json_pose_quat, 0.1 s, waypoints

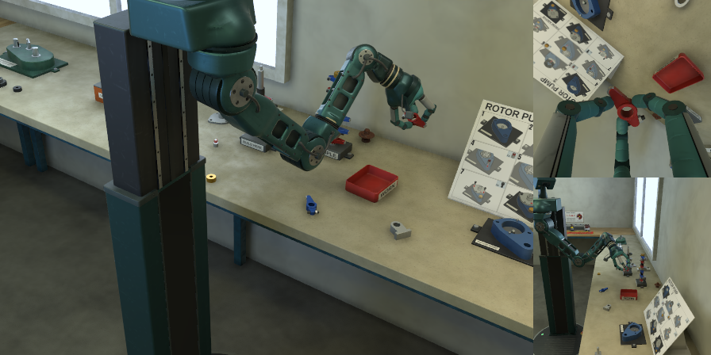R 287 556 290, 20 54 -82, -97 3 -22, 30, tips 0 -22 150, 22 13 151, -19 11 151. Base. Camera 784 -917 1037, -46 71 -53, 83 56 2
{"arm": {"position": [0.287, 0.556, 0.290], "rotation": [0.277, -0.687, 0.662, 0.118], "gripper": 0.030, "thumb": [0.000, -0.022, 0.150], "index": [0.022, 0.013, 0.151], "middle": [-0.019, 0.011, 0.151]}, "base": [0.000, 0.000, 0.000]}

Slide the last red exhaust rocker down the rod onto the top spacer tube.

{"arm": {"position": [0.256, 0.578, 0.331], "rotation": [0.261, -0.656, 0.692, 0.149], "gripper": 0.015, "thumb": [0.000, -0.021, 0.150], "index": [0.007, 0.008, 0.145], "middle": [-0.008, 0.011, 0.147]}, "base": [0.001, 0.000, 0.001]}
